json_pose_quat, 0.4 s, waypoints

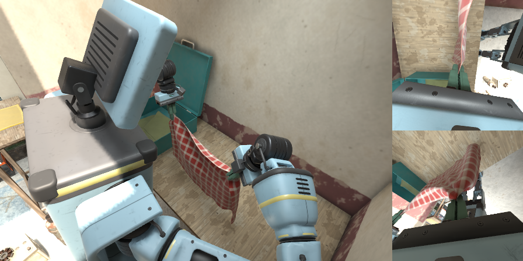R 331 -217 355, -14 41 -90, -32 -88 -35, 2. L 330 172 351, 0 -23 -97, -100 0 0, 2. Base. Camera -10 -488 924, 43 61 -66, 83 -56 2
{"right": {"position": [0.331, -0.217, 0.355], "rotation": [0.195, -0.964, 0.147, 0.105], "gripper": 0.002}, "left": {"position": [0.330, 0.172, 0.351], "rotation": [0.082, 0.701, -0.704, 0.081], "gripper": 0.002}, "base": [0.000, 0.000, 0.000]}

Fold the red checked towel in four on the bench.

{"right": {"position": [0.330, -0.219, 0.321], "rotation": [0.190, -0.965, 0.148, 0.104], "gripper": 0.000}, "left": {"position": [0.327, 0.171, 0.320], "rotation": [0.073, 0.701, -0.706, 0.072], "gripper": 0.000}}
